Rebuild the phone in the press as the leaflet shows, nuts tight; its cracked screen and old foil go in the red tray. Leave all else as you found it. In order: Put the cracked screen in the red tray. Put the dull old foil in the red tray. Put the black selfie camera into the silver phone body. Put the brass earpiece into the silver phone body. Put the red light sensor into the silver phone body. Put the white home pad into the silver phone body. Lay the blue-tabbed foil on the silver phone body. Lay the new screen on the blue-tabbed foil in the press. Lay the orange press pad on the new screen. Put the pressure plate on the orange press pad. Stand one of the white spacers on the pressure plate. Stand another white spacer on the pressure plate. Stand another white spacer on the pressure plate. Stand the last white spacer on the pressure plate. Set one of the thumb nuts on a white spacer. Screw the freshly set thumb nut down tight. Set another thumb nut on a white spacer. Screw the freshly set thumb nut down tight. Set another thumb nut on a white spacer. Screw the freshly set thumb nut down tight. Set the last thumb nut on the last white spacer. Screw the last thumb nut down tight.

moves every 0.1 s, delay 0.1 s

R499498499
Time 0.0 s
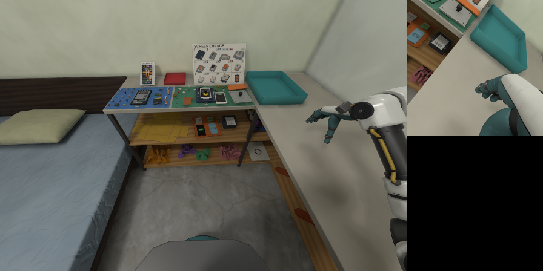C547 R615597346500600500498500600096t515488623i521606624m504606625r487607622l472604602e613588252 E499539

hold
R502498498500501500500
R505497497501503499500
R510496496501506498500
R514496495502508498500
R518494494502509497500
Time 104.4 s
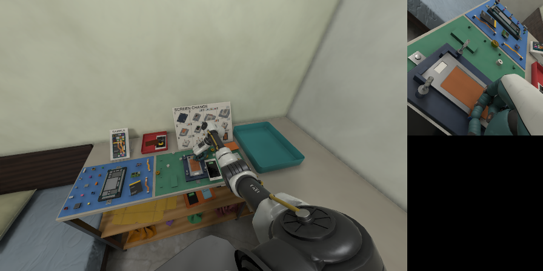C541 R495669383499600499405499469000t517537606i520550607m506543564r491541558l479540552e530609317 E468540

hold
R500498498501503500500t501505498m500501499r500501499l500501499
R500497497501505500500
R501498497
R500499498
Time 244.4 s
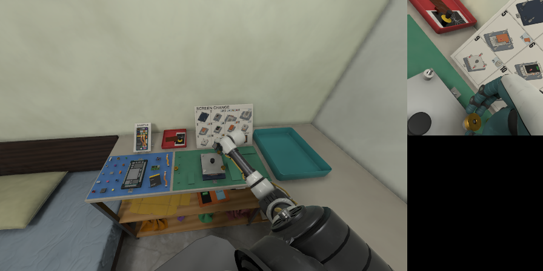C541 R524658391500600500458500591025t511526624i524564625m506568625r490542556l478542551e563622295 E468540

Rt503499501i500505501m500501500r500499504l501497505
R499497499t502501500i500501500r500500503l501498504
R499493498r500500502l500500503
R499489498r500500502l500500502
R499487499t501500500r500500502l500500502
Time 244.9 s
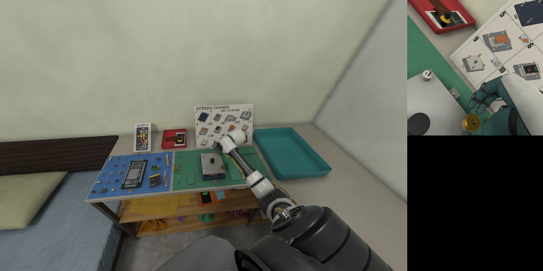C541 R524656390500600500459500591032t514524624i524570625m506570625r490540562l479540558e563622295 E468540

R499487499m501500500r500500502
R499491499r500500502
Rr500500502
hold
Rr500500501
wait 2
R501499499
R502499499
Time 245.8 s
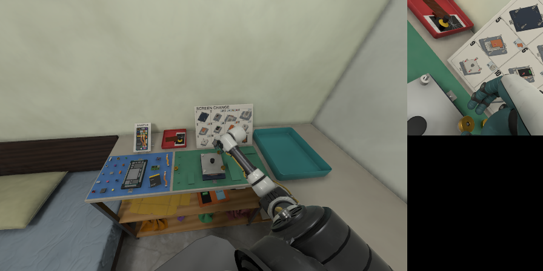C541 R524653390500600500459500591032t515524624i524570625m507570625r490540566l478539559e564621296 E468540

hold
hold
hold
R501495502500505500500
R503492504500512500500
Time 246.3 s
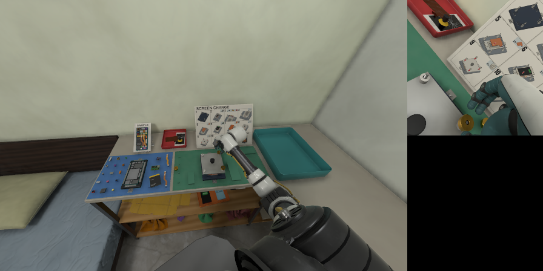C541 R525653390500600500459500591032t515524624i524570625m507570625r490540566l478539559e564621296 E468540

R505493509500522500500
R507497512500531500500
R509499515500537499500
R509500516500538499500
R509500516501539499500
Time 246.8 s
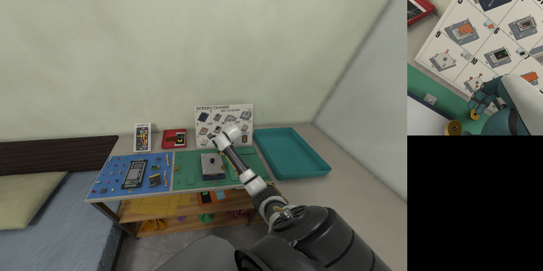C541 R528652396499600500499500600032t515524624i524570625m507570625r490540566l478539559e555623298 E468540

R510500516501539499500
R510500516500539499500
R510502516500538499500
R509512514500534499500
R507522511500530499500
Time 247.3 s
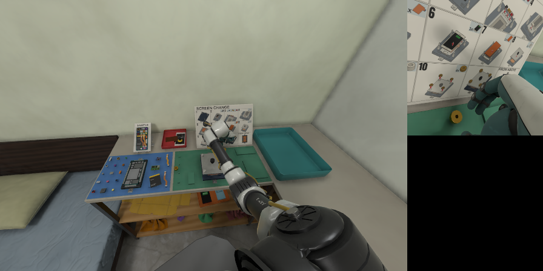C541 R534653405500600500563500578032t515524624i524570625m507570625r490540566l478539559e536619307 E468540

R504526506500519500500
R502523501501507500500
R501514498
R500504498
hold
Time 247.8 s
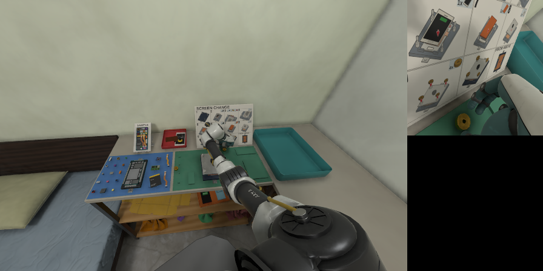C541 R536664408500600500582500557032t515524624i524570625m507570625r490540566l478539559e528613313 E468540

hold
hold
hold
R501505500
R502512501
R501514500
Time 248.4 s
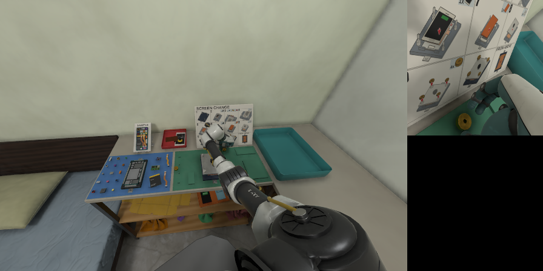C541 R536665408500600500582500557032t515524624i524570625m507570625r490540566l478539559e528613313 E468540

R500511499
R500506499
hold
hold
hold
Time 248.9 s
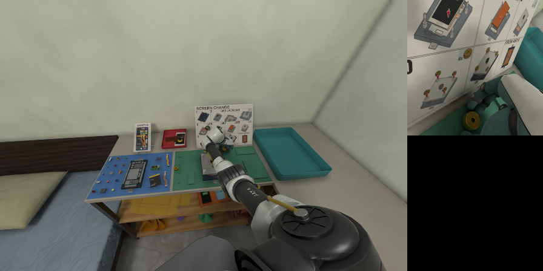C541 R536671409500600500582500557032t515524624i524570625m507570625r490540566l478539559e527612314 E468540

hold
hold
R501497498
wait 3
Rt500505500i500495500m500495500
hold
Rt500505500i500495500m500495500
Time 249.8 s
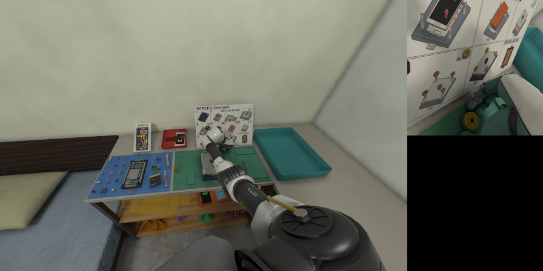C541 R537671409500600500582500557030t515524624i524569625m507570625r490540566l478539559e527612314 E468540

Rt500505500i500495500m500495500
Ri500495500m500495500
Rt500499500i499500500m500495500
R500498499t500503499i499498499m500499499
Rt501509498i499497499m499498499r500500499l500500499
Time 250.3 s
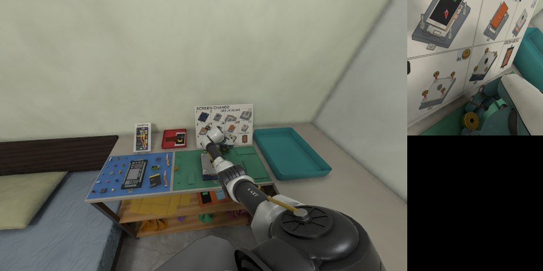C541 R537671409500600500582500557020t515528625i524564626m507563626r490540566l478539559e527612314 E468540

Rt501513496i500495498m499498498r500500497l501500497
Rt501510498i500496499
Ri499495499m500497499r500500497
Ri499494499m500496499r500500497l501500498
Rl500500498
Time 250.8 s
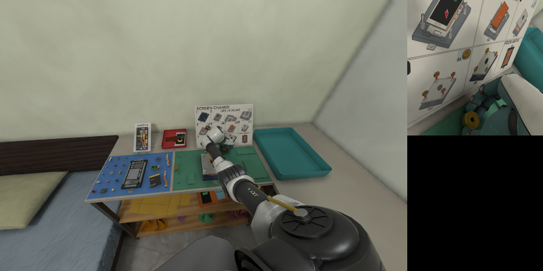C541 R537671409500600500582500557018t515530624i524564625m506563625r490540563l479539556e527612314 E468540

Rr500500497l500500498
Rt501509497r500500497l500500498
R500495498t501510497l500501498
R499489498i499494498r500501498l500501498
R496481497500496500500m500496498r500501498
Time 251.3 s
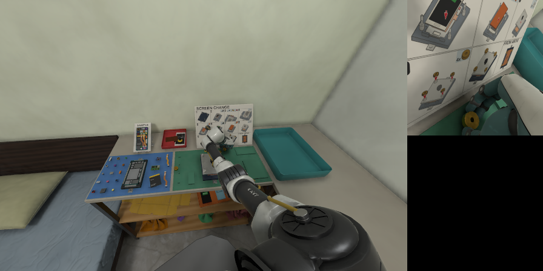C541 R537670409500600500582500557018t515530624i524564626m506563625r490540558l479540553e527612314 E468540

R490473493500488500500l500501499
R482472488500478500500t501510497r499501499l500501499
R474477484500469500500t501511497
R470483482500464500500t501512497i499493498m500496499r500501499l500501499
R469487482500463500500r500502499
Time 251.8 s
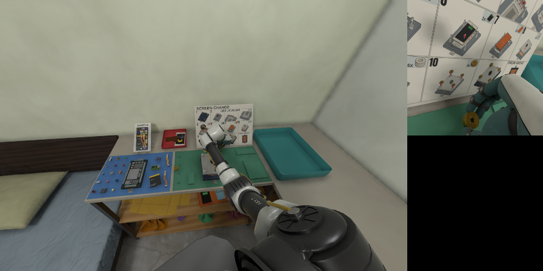C541 R528659404500600500557500582018t515530624i524563625m506563625r490541557l478541551e532619306 E468540

R469488483500462500500t502512497
R469488483500462500500m500495498
R470488483500463500500
R469488482500463501500
R469488482499463501500
